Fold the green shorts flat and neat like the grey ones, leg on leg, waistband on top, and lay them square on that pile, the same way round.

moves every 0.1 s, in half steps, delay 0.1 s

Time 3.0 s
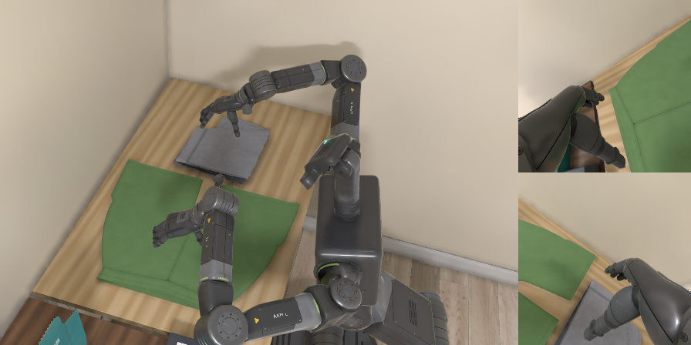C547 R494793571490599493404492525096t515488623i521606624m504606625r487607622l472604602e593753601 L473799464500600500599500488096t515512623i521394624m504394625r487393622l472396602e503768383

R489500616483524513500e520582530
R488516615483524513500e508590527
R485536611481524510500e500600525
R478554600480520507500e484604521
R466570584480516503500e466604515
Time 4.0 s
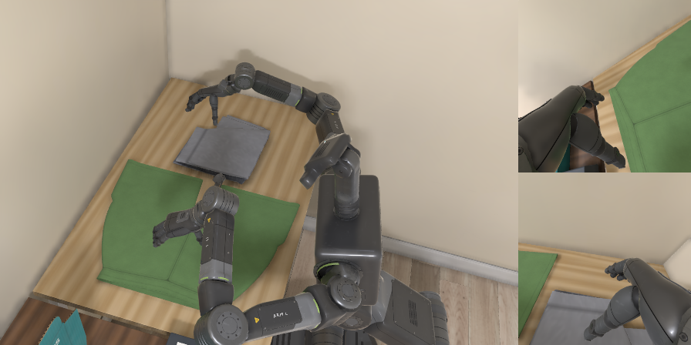C547 R474819611478592466415499553096t515488623i521606624m504606625r487607622l472604602e583800609 L473799464500600500599500488096t515512623i521394624m504394625r487393622l472396602e503768383

R398562440504486489500e385536467
R396544427509484489500e382516461
R400526420515484490500e385502455
R409510421519482490500e394490451
R416494420523482492500e402478449
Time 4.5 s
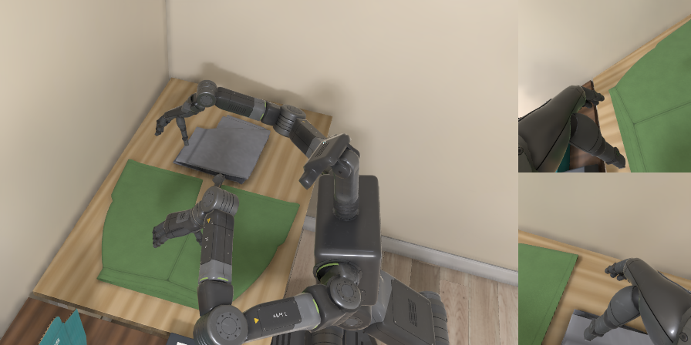C547 R449833595492595470409505541096t515488623i521606624m504606625r487607622l472604602e554808601 L473799464500600500599500488096t515512623i521394624m504394625r487393622l472396602e503768383

R425480425525484496500e412468448
R438472435525486496500e426464451
R448468445524488498500e437464453
R458468453523492499500e448466459
R466466462521494500500e461468464
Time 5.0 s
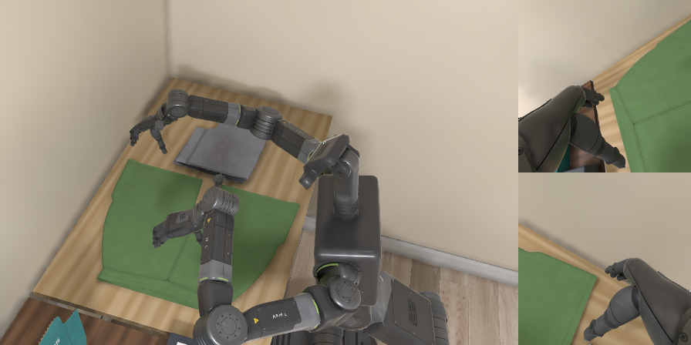C547 R432828579500599490405503530096t515488623i521606624m504606625r487607622l472604602e533800589 L473799464500600500599500488096t515512623i521394624m504394625r487393622l472396602e503768383

R478472474516494500500e470476472
R487480483510496499500e480484479
R494490490504498500500
R500496496502500501500 L503498499
hold
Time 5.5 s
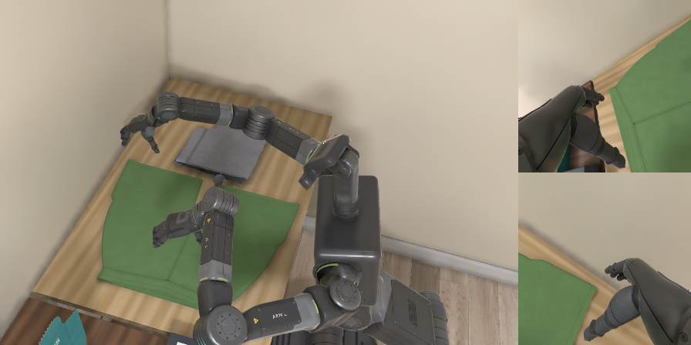C547 R427824575500600500404500527096t515488623i521606624m504606625r487607622l472604602e526795582 L473799464500600500599500488096t515512623i521394624m504394625r487393622l472396602e503768383

R503496499
hold
Rt500502501i500498501m500498500r500498500l500499501 L499498497t500498501i500502501m500502500r500502500l500501501
R498500499t500507501i500493501m500492500r500492500l500495503 L485502498t500493501i500507501m500508500r500508500l500505503
R496504500t500511501i500489501m500488500r500488500l500492504 L468504500500502500500t500489501i500511501m500512500r500512500l500508504
R496508500t500512500i500487500m500488500r500488500l501492504 L456508500t500487500i500513500m500512500r500512500l500508504
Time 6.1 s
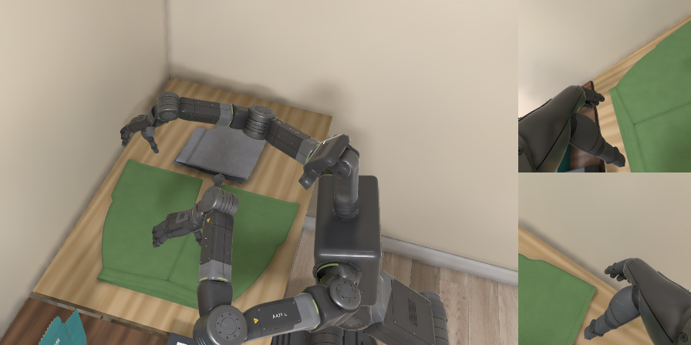C547 R427824575500600500404500527096t515491624i521602625m504603625r488603622l472603603e526795582 L472799464500600500599500488096t515509624i521398625m504397625r488397622l472397603e503768383

R494508499t500512500i500489500m500488500r500488500l501492504 L447508500500504500500t500488500i500511500m500512500r500512500l501508504
R493510501t500512500i500489500m500488500r500488500l500492503 L443512500t500488500i500511500m500512500r500512500l501508503
R492510502t500514500i500488500m500488500r500488500l500491502 L440514500502504501500t500487500i500512500m500512500r500512500l500509502
R492512502t500505500i500499500m500499500r500495500l500492501 L437520501501504503500t500494500i500505500m500505500r500505500l500507501
R493512501t501518498i500492499m500497499r500496500l500492500 L436524500501504503500t500496500i500505500m500505500r500505500l500505500e491516511
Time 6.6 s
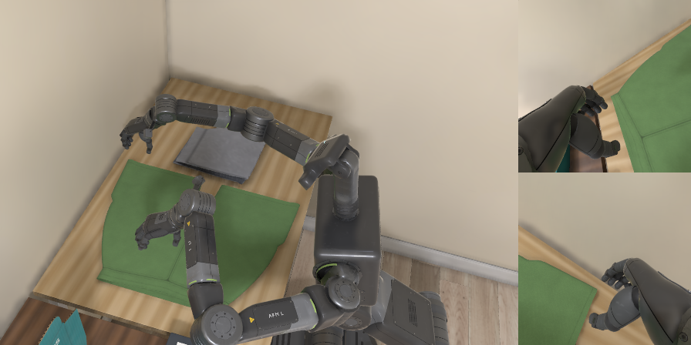C547 R425827575500600500404500527057t515511624i521582626m504583625r488583622l472588609e525796581 L458802464501600500599499485057t515489624i521418626m504417625r488417622l473412609e501772385

R493514501t500501500i500496500m500496500r500497500l500498500 L437528501500504500500t500501500i500501500m500501500l500505500e491512516
R493514501t499500500m500495500l500497500 L438530499500504500500t500493499i500505499m500503499r500503500l500504500
R493514501m500497500 L440536500501504503500t500499500i500502500m500502500l500501500
R495516502t500499500 L443540500501504503500t500496500i500503500l500501500
R496516500m500499500 L449540501502504501500t500501500i500499500
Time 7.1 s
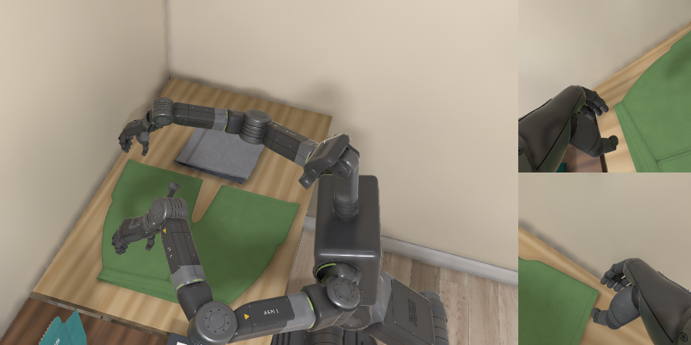C547 R422831576500600500404500527046t515517624i521577625m504578625r488578622l472580609e523797579 L441810465501600500598499481045t515483624i521424625m504422625r488422622l473419609e498777389

R496516500 L452540500502504501500i500499500
R497516501 L456542500501504503500
R497516501 L461544501499504502500
R498514499 L466544499500504500500
R498514499 L470546499500504500500
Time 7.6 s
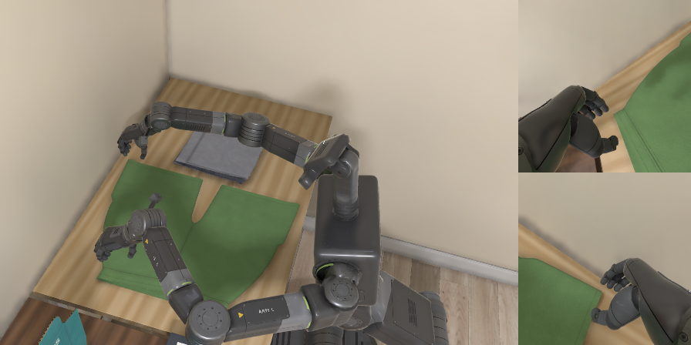C547 R421836577500600500404500527045t515517624i521577626m504577625r488578622l472580609e522799577 L429822465500600500597500478046t515484624i521423625m504423625r488422622l473420609e496784394

R500516500 L475548500501504503500
R500516500 L478550499e495524513
R501514498 L482552499500502500500e497522514
R501510498 L486548501500502500500e497522514
R501508498 L488544500
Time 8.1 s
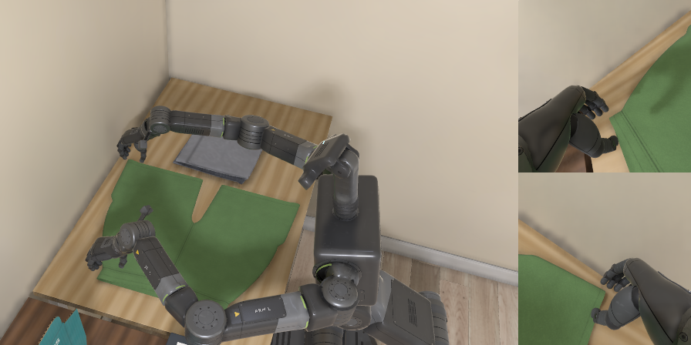C547 R420841577500600500404500527045t515517624i521577626m504577625r488578622l472580609e522801576 L422835466500600500597499475046t515484624i521423625m504423625r488422622l473420609e495790397

R501508498 L492538498502502501500
R501504498 L497522498
hold
hold
hold
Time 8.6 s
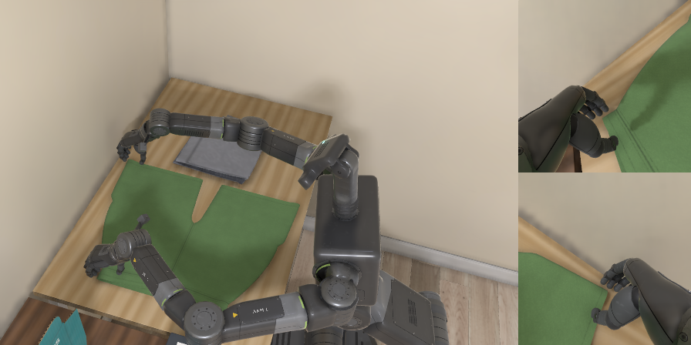C547 R420843577500600500404500527045t515517624i521577626m504577625r488578622l472580609e522802576 L420843466500600500596500473046t515484624i521423625m504423625r488422622l473420609e495794398

hold
L501498498
hold
R505494496
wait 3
R504500498 L503500499
R505504498 L503504499
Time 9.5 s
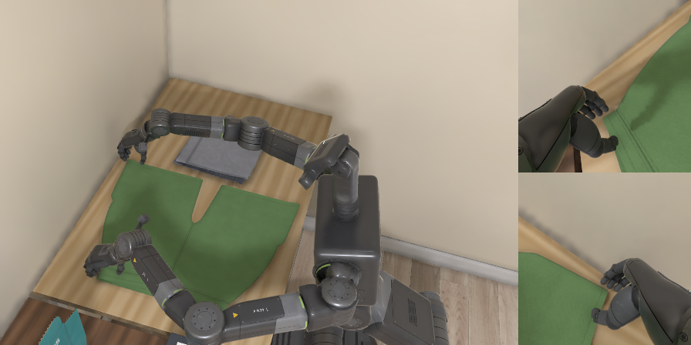C547 R420843577500600500404500527045t515517624i521577626m504577625r488578622l472580609e522802576 L419843466500600500596500473046t515484624i521423625m504423625r488422622l473420609e495794398

R507510499 L504510498
R507514499 L505512496499500502500
R507514499 L506514497
R507512499 L505512498
R505510498 L504510498
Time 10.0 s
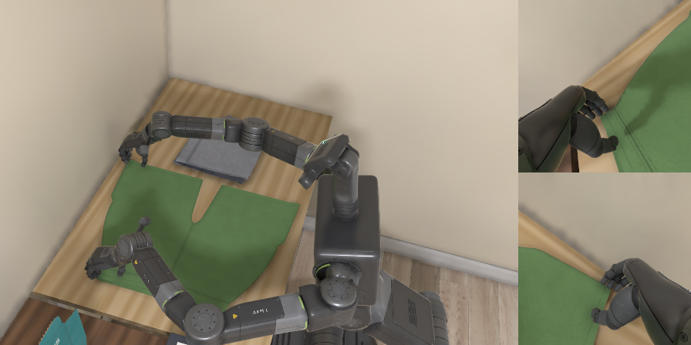C547 R421846577500600500404500527045t515517624i521577626m504577625r488578622l472580609e523804577 L420846466500600500596500473046t515484624i521423625m504423625r488422622l473420609e495796397

R504508498 L502506497
R503504499 L502506497
R503504499 L503506499
R503504499 L503506499
R501504498 L503504499
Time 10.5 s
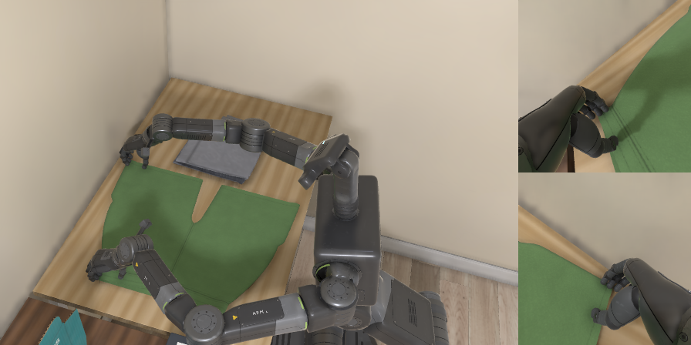C547 R421848577500600500404500527045t515517624i521577626m504577625r488578622l472580609e524805578 L420848465500600500596500473046t515484624i521423625m504423625r488422622l473420609e495797397

R501502498 L501504498
R502502497 L501504498
R504504498 L503504499
R503504499 L503506499
R503506499 L503506499
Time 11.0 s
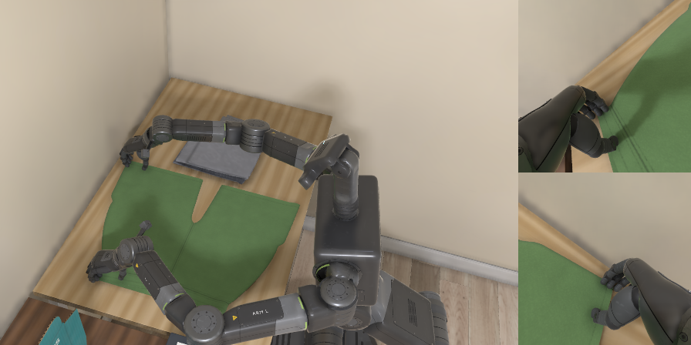C547 R421850577500600500404500527045t515517624i521577626m504577625r488578622l472580609e524806577 L420850465500600500596500473046t515484624i521423625m504423625r488422622l473420609e495798397

L501506498t500500501
R503506499
Rt500499501
R503508499 Lt499500500
Rm500500501
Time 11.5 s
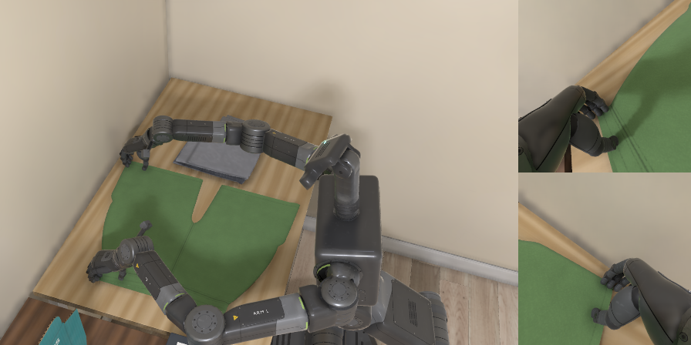C547 R421850577499600500404500527045t515517625i521577626m504577625r488578622l472580609e524806577 L420850465500600500596500473046t515484625i521423625m504423625r488422622l473420609e495798398

R503508499
Rt500498500
hold
Rt500501500i500499500m500499500r500498500l500499500 L504508498t500498500i500501500m500502500r500502500l500501500
R505508498t500505500i500498500r500493500l500493500 L504506498t500494499i500503500m500501500r500506500l500506500
R505506498t501511498i500495499m500497499 L504506498t501486498i500507499m500503499l500506500
R505506498t502520496i500490498m500494499r500495500 L505506496t502475495i500513498m500506499r500504500l500505500
R505506498t503528492i500485497m500492498r500497500l500498500 L505506496t503468490i500517496m500510498r500503500l500503500
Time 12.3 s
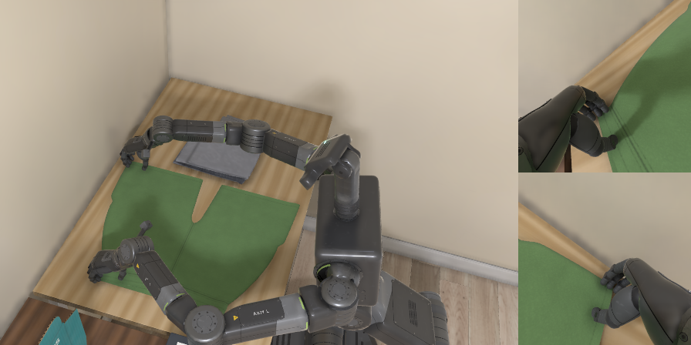C547 R421850577500600500404500527041t515520624i521575625m504576625r488572622l472574609e524806577 L421850465500600500596500473040t515480624i521426625m504424625r488427622l473425609e495798398

R507504499t502525492i500486497m500492498r500497500l500497500 L505504496t502474491i500515497m500509499r500504500l500504500
Rt501513496m500494499r500496500l500495500 L506502497t501490497i500509499m500507500r500507500l500507500
R507502499t499502500i500494499m500496500r500495500l500494500 L508502498t499502502i500505500m500503501r500507500l500507500
R507504499t499496503i500497500m500498501r500495500l500495500 L506504497t499504503i500504500r500505500l500505500
R508504498t498493504i500499501m500499502r500495500l500496500 L506506497t499506503i500501500m500500501r500501500l500501500
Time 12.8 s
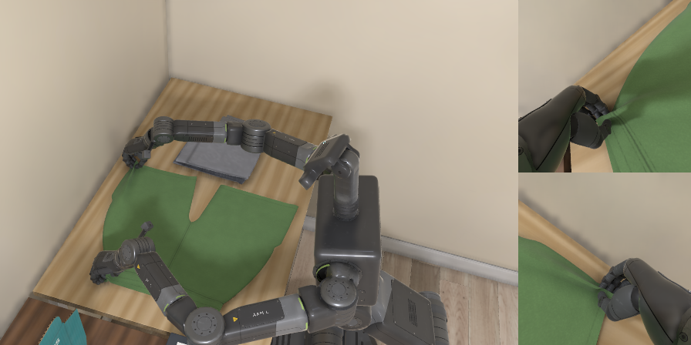C547 R422851576500600500404500527004t518545618i521562623m504565623r488567622l472568609e524807578 L421850465499600500596501473004t517456619i521438624m504436624r488435622l472433609e495798396

R508506498l500497500 L506506497t499510503i500498501m500499501r500499500l500499500
Rt499495502r500497500l500497500 L507506495t499512503i500496501m500498501r500497500l500497500
R507508499t499498500i500499500m500498500r500497500l500497500 Lt499509503i500498501m500500501r500499500l500499500
R507508499t500499500 L506508497t500502501m500499500r500504500l500504500
R508508498t500502500i500498500 L506508497t500494499i500503500m500501500
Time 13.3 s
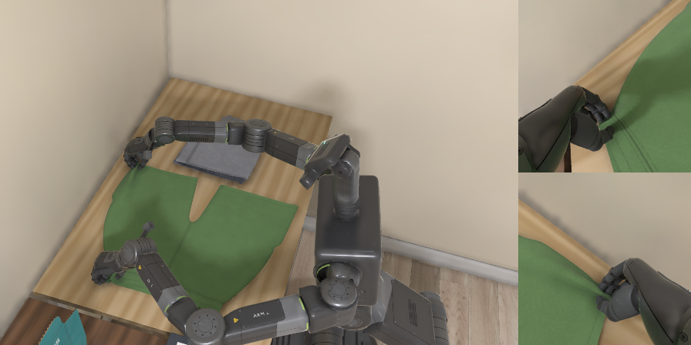C547 R423850576499600500404499527010t516538622i521561624m504564624r488561622l472562609e525807579 L422850465499600500596501473017t515467623i521436625m504435625r488435622l472433609e495798396

R508506498t501509497i500494499m500497500 L506508497t501485495i499508498m500504499
Rt502518493i499489497m500495499 L506508497t503476490i499514495m500507498
R507508499t503525488i499485495m500492498r500499500l500499500 L507506495t504472486i499517493m500509497r500502500l500501500
R507506499t503525487i499484494m500492497r500498500l500498500 L507506495t504474486i499517493m500509497l500502500
R509506500t503526486i499482493m500491497 L507506495t504473485i499519493m500509497r500502500
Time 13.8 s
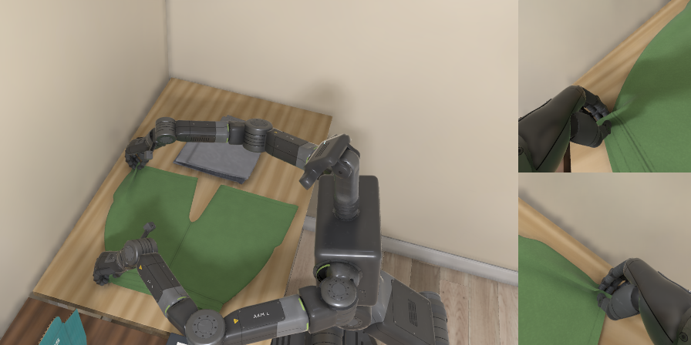C547 R424850576499600500404499526001t517544621i521560624m504560624r488559622l472561609e526807580 L423850465499600500596501473001t516455620i520440624m504439624r488440622l472438609e496798395

R507508499t503527485i499480492m501491497r500498500l501498500 Lt505473484i500520492m501510497r500502500l500502500
R508508498t504528483i500478491m501490496r500498500l501498500 L506508494t505472483i500522491m501511496r500502500l500503500
Rt504528483m501490496r500497500l500498500 L506508494r500502500
R508508498t503529482i497477490m500489496l500498500 L507508495t505471482m500511496r500502500
R507506499t502530482i491481492l500498500 L506506494i504522491l500501500
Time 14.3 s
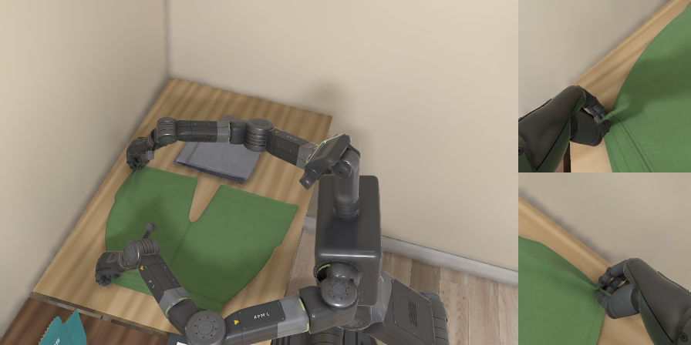C547 R425850576499600500404499527000t518545620i529557624m505559624r488556622l473558609e527807581 L424850465499600500596501473000t514454620i516440624m504440624r488443622l472441609e496798394

Rm500488495r500499500 Lm501511496
Ri491481492m501487495r500498500l500498500 Li504523491r500501500l500501500
Rt504529482 L503508495t506470482
Rm501486495 Lm500512495
R504508500t504529482r500499500l500499500 L504508498t505469481i501524490r500501500l500501500
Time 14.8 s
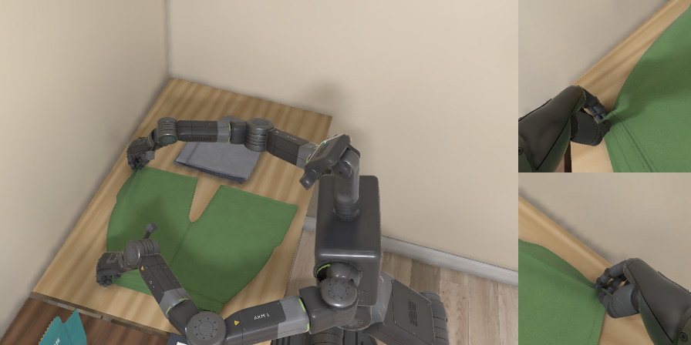C547 R425850575499600500404499526000t516547620i530555624m504560625r488553622l472555609e527807581 L424850464499600500596501473000t516454621i519440625m505440625r488445622l472443609e496798394

hold
Rt505530482m501485494r500499500 Lr500501500
Ri490482492 Ll500501500
Rr500499499l500499500 L504508500m501511495r500501500
Rt505530481i491480490r500499499
